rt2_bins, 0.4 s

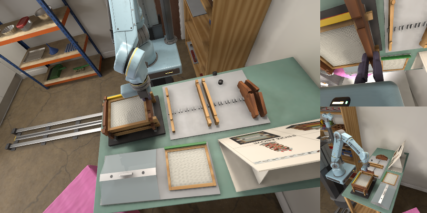R 484 34 171, 0 1 -100, -6 100 1, 11. Base. Camera 821 139 650, -51 -11 -86, 11 98 -19

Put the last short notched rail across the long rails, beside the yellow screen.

0 128 125 123 128 128 128 253 128 128 128
